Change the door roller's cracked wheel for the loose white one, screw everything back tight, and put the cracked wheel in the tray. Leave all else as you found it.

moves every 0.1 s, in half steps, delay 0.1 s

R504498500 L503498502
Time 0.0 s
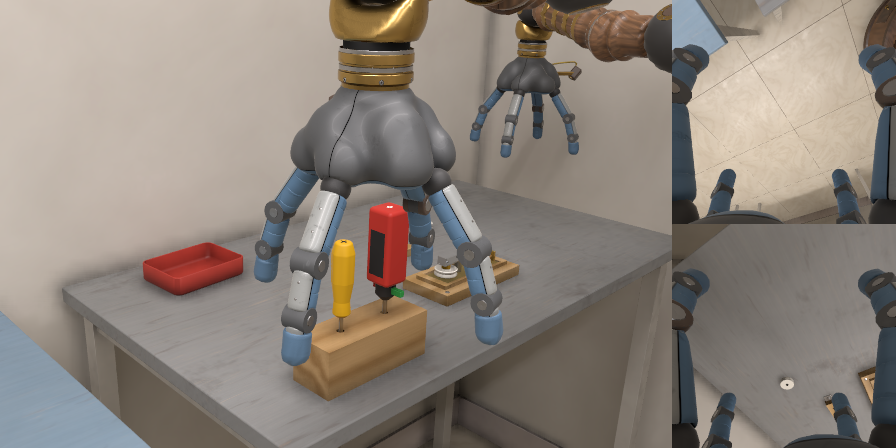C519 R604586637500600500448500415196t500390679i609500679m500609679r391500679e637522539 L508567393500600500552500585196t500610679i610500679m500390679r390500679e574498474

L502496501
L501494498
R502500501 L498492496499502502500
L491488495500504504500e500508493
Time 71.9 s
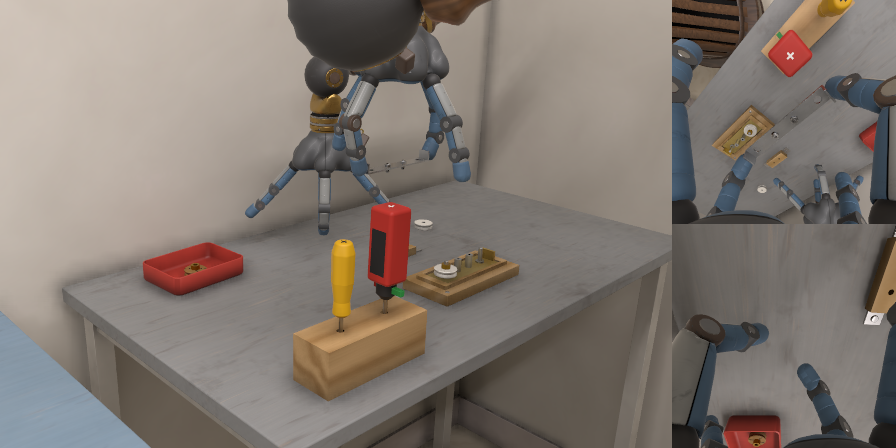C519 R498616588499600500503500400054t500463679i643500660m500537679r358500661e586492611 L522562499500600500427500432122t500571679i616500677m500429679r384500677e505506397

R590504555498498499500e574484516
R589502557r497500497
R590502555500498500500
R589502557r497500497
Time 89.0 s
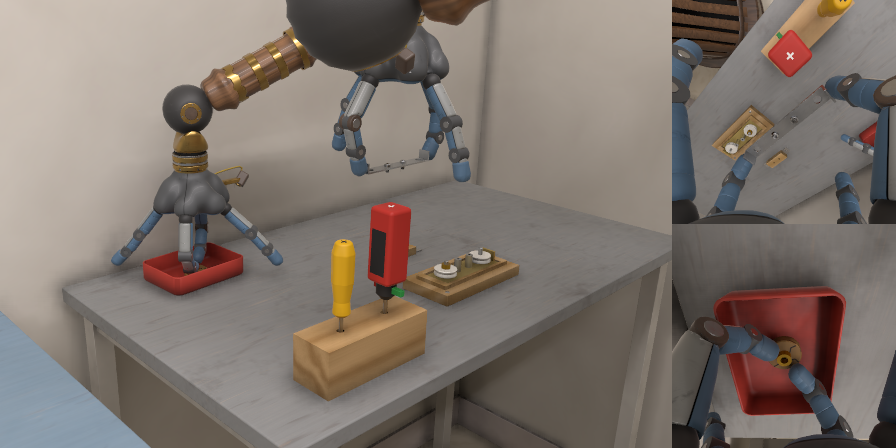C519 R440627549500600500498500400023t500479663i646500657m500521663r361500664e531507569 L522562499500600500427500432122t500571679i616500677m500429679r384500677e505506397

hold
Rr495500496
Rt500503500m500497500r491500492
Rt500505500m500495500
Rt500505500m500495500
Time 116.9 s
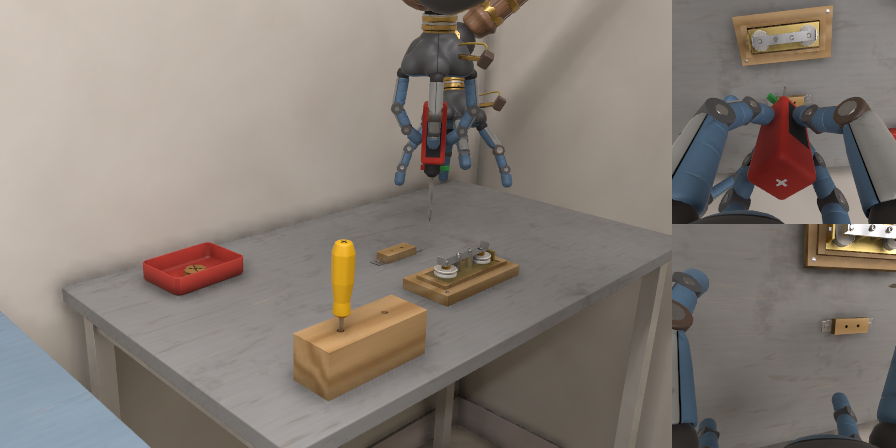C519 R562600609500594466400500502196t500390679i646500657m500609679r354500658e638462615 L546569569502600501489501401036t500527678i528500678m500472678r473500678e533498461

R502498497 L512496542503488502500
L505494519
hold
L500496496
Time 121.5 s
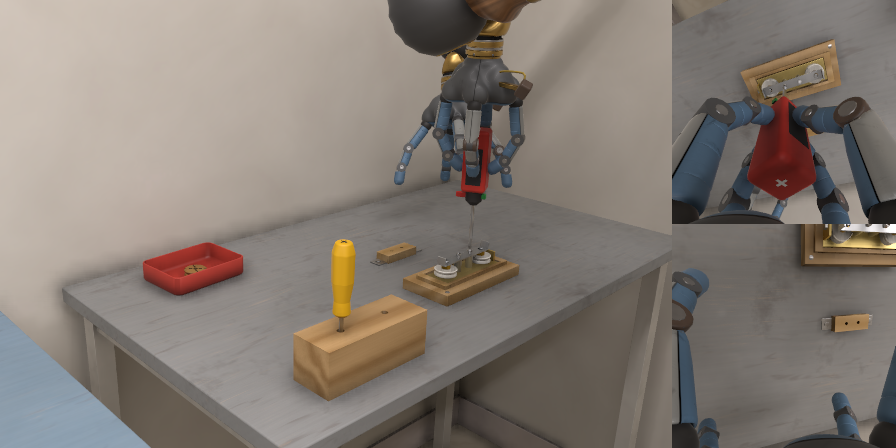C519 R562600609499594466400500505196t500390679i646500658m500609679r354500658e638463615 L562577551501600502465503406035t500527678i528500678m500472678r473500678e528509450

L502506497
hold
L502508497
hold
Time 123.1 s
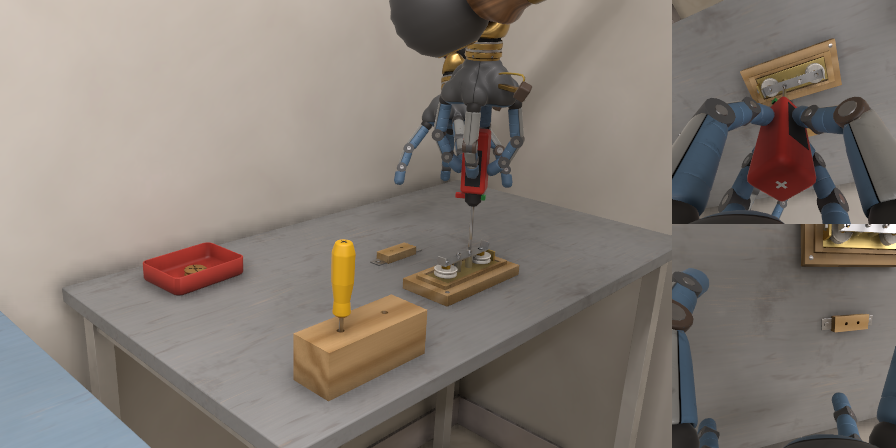C519 R562600609499594466400500505196t500390679i646500658m500609679r354500658e638463615 L562578551501600503465503406035t500526678i528499677m500471678r473500678e529509450

hold
L503514495
hold
hold
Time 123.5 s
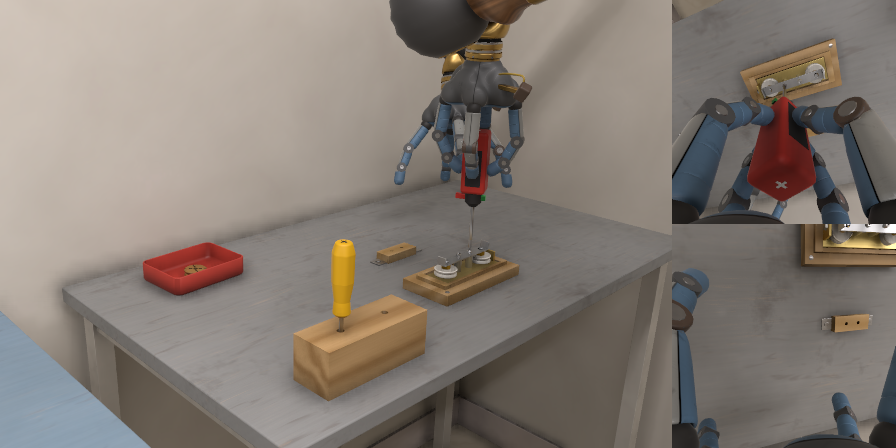C519 R562600609499594466400500505196t500390679i646500658m500609679r354500658e638463615 L562578551501600503465503406035t500526678i528499677m500471678r473500678e529509450

Lt500479488i473500485m500532481r527499485
hold
L503514495
hold
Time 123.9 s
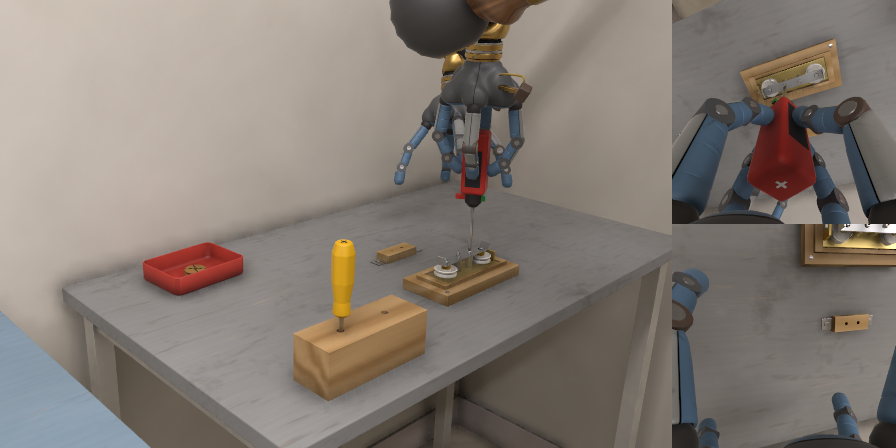C519 R562600609499594466400500505196t500390679i646500658m500609679r354500658e638463615 L562579551501600503465503406035t500526678i528499677m500471678r473500678e529509450

L502514497
L502514497
hold
L503514495
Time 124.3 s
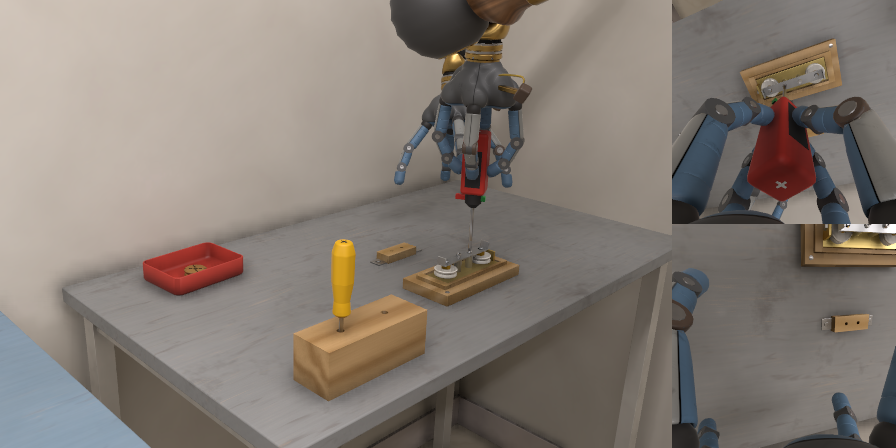C519 R562600609499594466400500505196t500390679i646500658m500609679r354500658e638463615 L562579551501600503465503406035t500526678i528499677m500471678r473500678e529509450

L503516495
Li474502486m503532481
Lt500480489i473503484m503530483r530499483
hold
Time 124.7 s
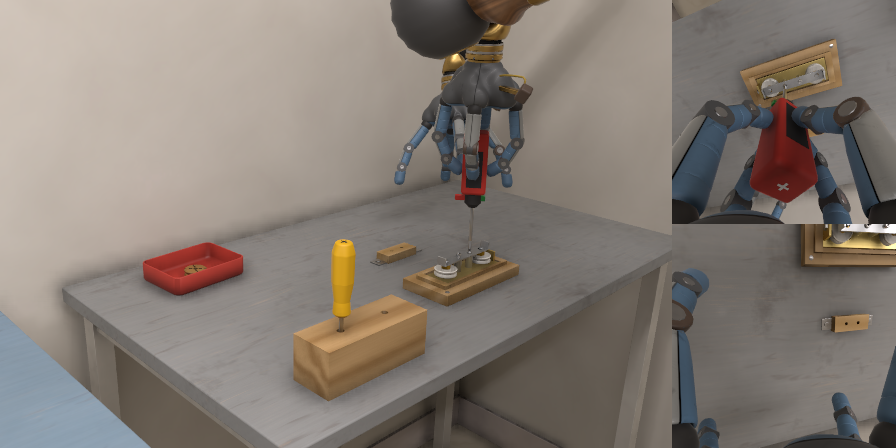C519 R562600609499594466400500505196t500390679i646500658m500609679r354500658e638463615 L562579551501600503466503406035t500526677i526496677m494471678r471503678e529509450

Li475506485m508530483r531496482
Li477509487m512530483r532493482
hold
Li478510487m514530483r532492482
hold
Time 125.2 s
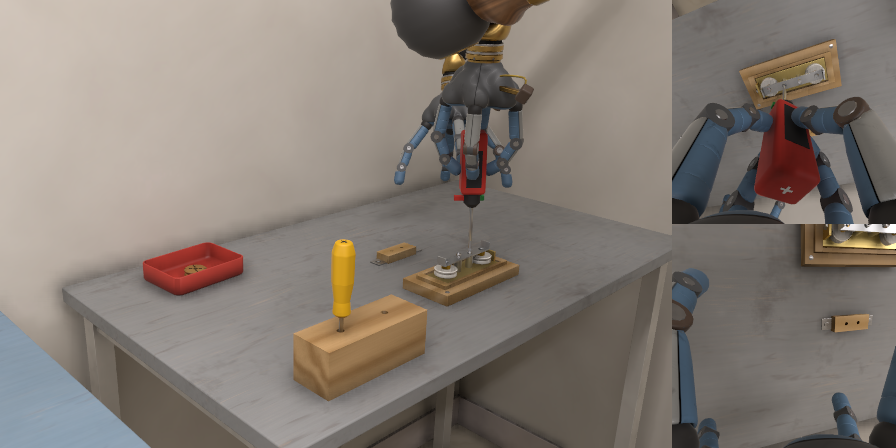C519 R562600609499594466400500505196t500390679i646500658m500609679r354500658e638463615 L562579551501600503467503406035t500525677i523493676m490471677r469505678e529509450

Li478511487m515530483r533491482
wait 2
L505506496500492500500t499481490i478512487m516530483r533490482
L506500494500480500500
L506500494498476499500
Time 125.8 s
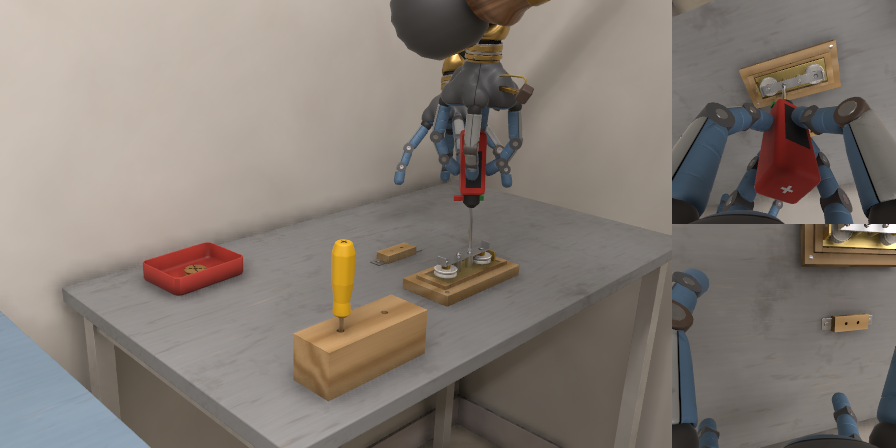C519 R562600609499594466400500505196t500390679i646500658m500609679r354500658e638463615 L561579551501600503471503404035t500526677i524495676m492471678r470504678e529510450

L505500496498474499500t499480489i476510486r532491481
L505500496500474500500t499479489i474508485m509530483
L503500495502476501500t499479488i473506484m506530483r530494482
L503498495500486500500t499479488i472504484m503530483r529496483
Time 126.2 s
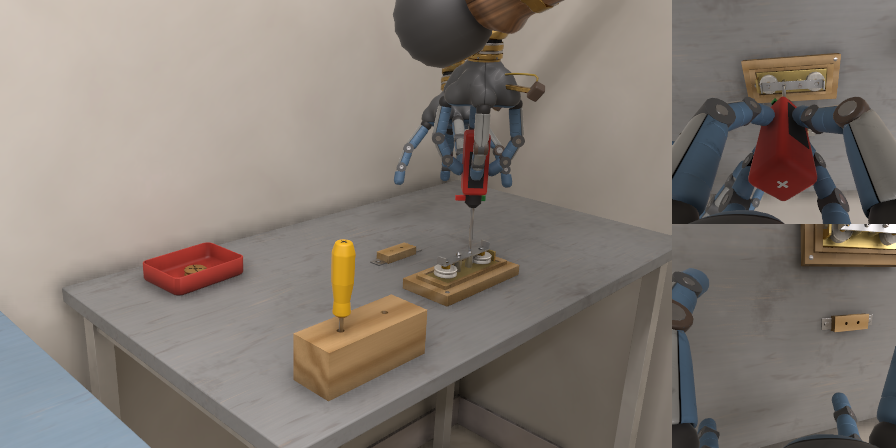C519 R562600609499594466400500505196t500390679i646500658m500609679r354500658e638463615 L562579551501600502492502400035t500526678i528500678m500471678r473499678e530512449

L502494497500496500500t499479489i471502484m500530483r527498484
L503492499
Lt499479488i470500482m498530483r527500484
L502492497
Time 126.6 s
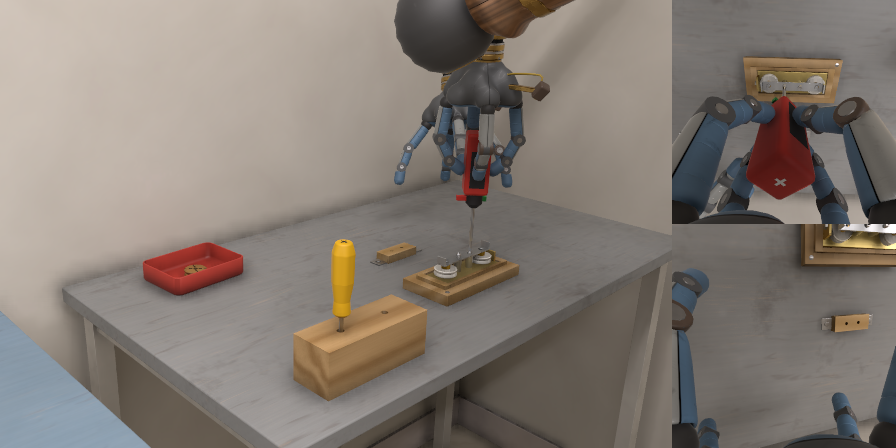C519 R562600609499594466400500505196t500390679i646500658m500609679r354500658e638463615 L562579551501600503499503400036t500526678i529501678m502472678r474498677e530513449

L502492497i470499482m498530483r527501484
hold
Li470498482m497530483r527501484
hold
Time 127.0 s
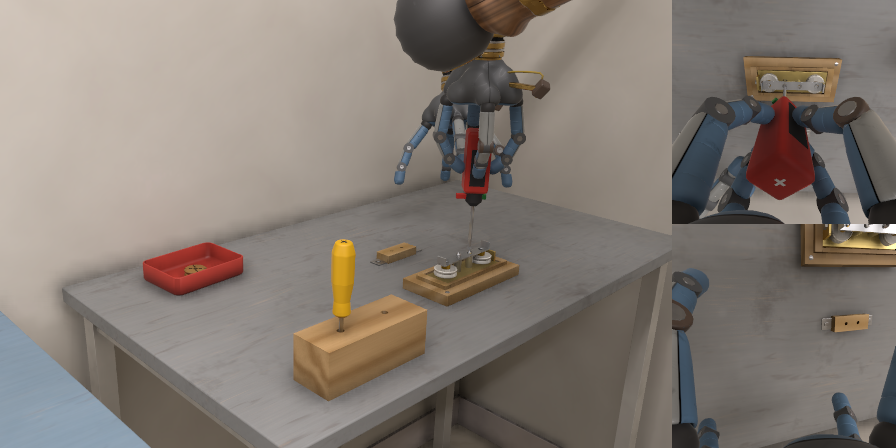C519 R562600609499594466400500505196t500390679i646500658m500609679r354500658e638463615 L562578551500600503498503400036t500526678i528500678m501471678r473499677e530513449

hold
L502498497i470498483m498530483r527502484
hold
L502498497
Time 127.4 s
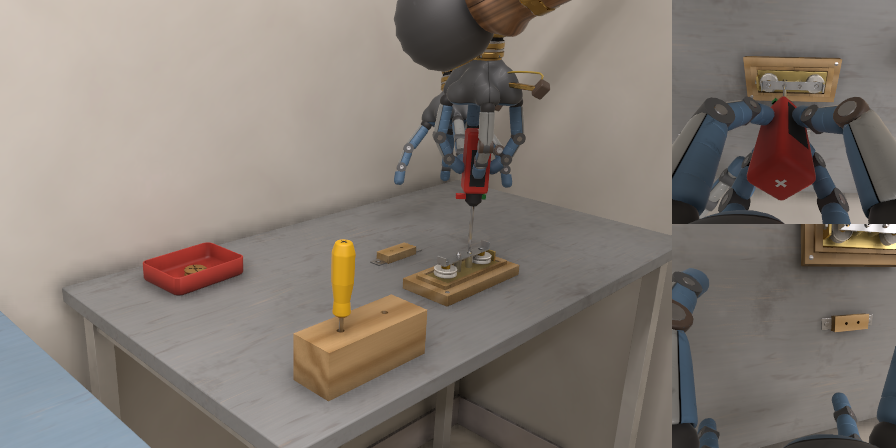C519 R562600609499594466400500505196t500390679i646500658m500609679r354500658e638463615 L562578551500600503498503400036t500526678i528499678m500471678r473500678e530513449

hold
hold
L502486497i472498483m499530483
L500478496e496484507
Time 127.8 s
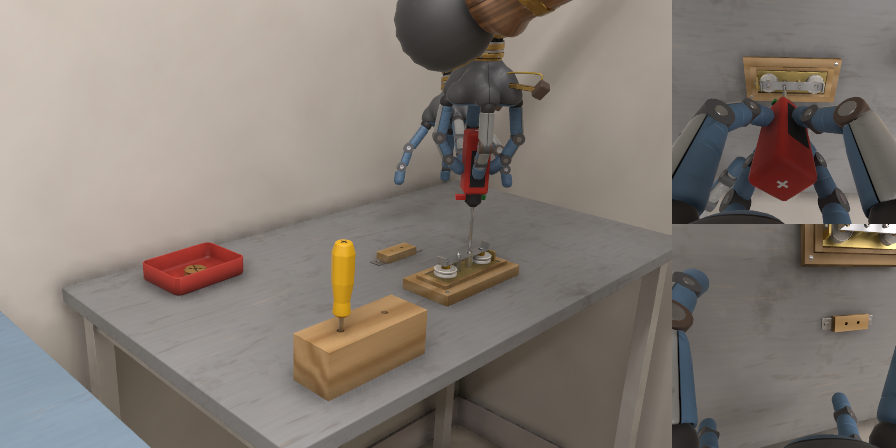C519 R562600609499594466400500505196t500390679i646500658m500609679r354500658e638463615 L562578551500600503498503400035t500526678i527498677m498471678r472501678e530513449

L493480489
L487488483r529501484
L482494480
L483498478
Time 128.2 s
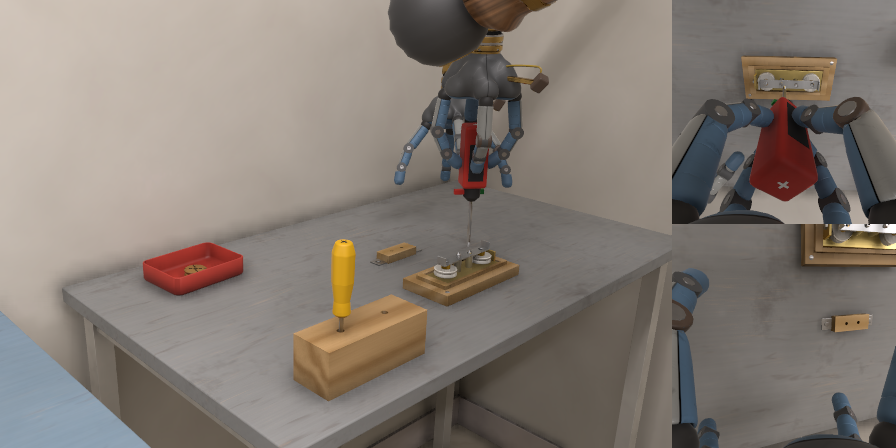C519 R562600609499594466400500505196t500390679i646500658m500609679r354500658e638463615 L560575549500600503498503400035t500526678i527497677m497471678r472502678e528511447

L485500482499500502500
L491502488
L498502492
hold
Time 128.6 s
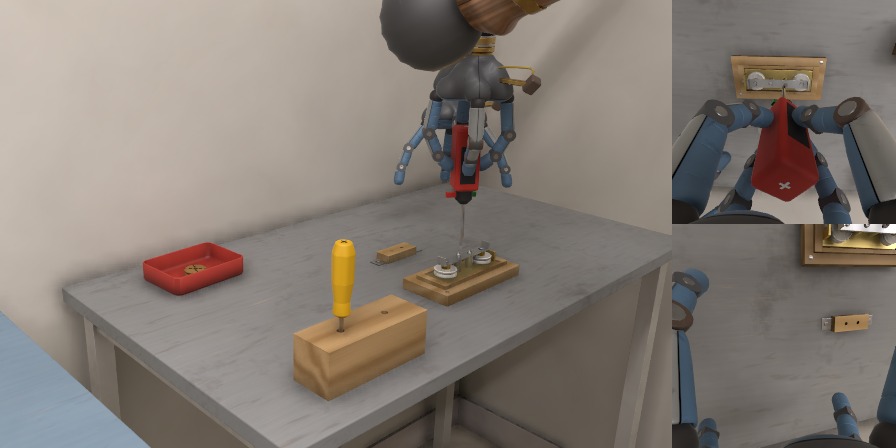C519 R562600609499594466400500505196t500390679i646500658m500609679r354500658e638463615 L556576546500600502498502400035t500526678i526497677m496471678r471502678e526512444

hold
Li473499485r530500483
hold
L499498497
L497500498
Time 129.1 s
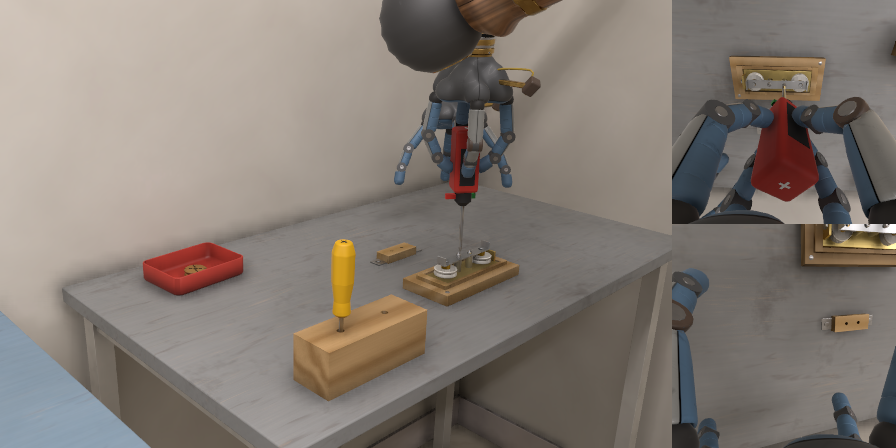C519 R562600609499594466400500505196t500390679i646500658m500609679r354500658e638463615 L556576545500600502498502400035t500526678i526497677m496471678r471502678e526512444

hold
hold
hold
L504498498
L504502498
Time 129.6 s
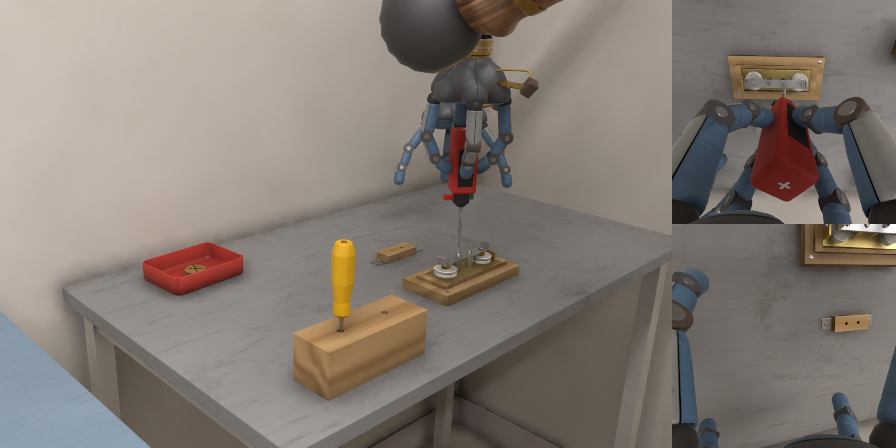C519 R562600609499594466400500505196t500390679i646500658m500609679r354500658e638463615 L556577546500600502498502400035t500526678i526497677m496471678r471502678e526512444

L504506498
L502506497
L502504497
L502506497
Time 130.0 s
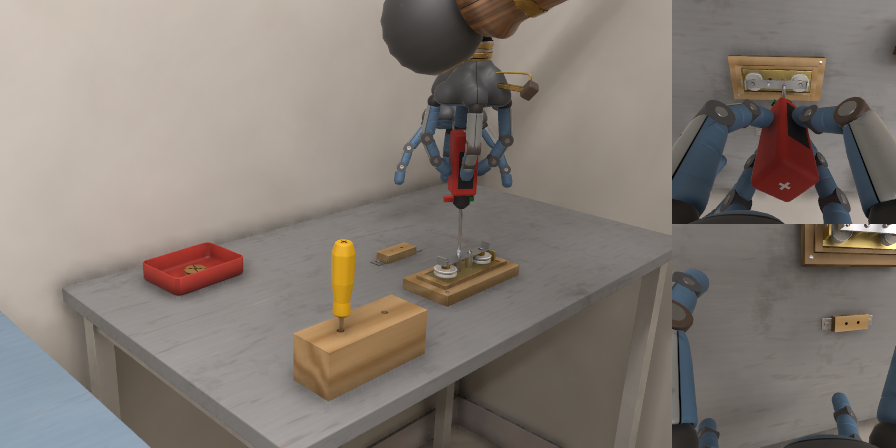C519 R562600609499594466400500505196t500390679i646500658m500609679r354500658e638463615 L556578546500600502498502400035t500526678i526497677m496471678r471502678e526513444

L502508497
hold
hold
hold
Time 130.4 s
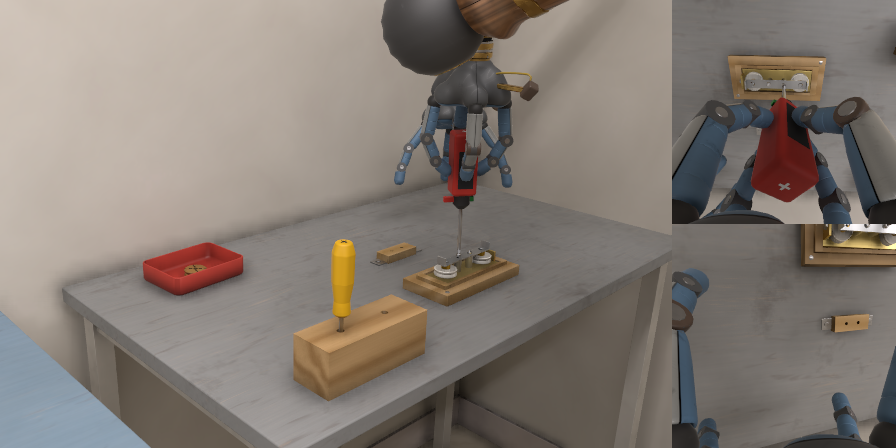C519 R562600609499594466400500505196t500390679i646500658m500609679r354500658e638463615 L556578546500600503498503400035t500526678i526497677m495471678r471502678e526513443

hold
hold
hold
hold
